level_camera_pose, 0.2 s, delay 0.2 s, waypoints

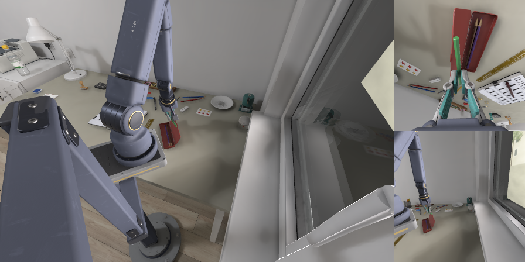R -133 542 646, -4 96 27, -90 9 -43, 7. Camera 659, 0 71 71, 100 0 0
R467636412496596527410509457007

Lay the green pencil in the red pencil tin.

R459644404495598519404500472000
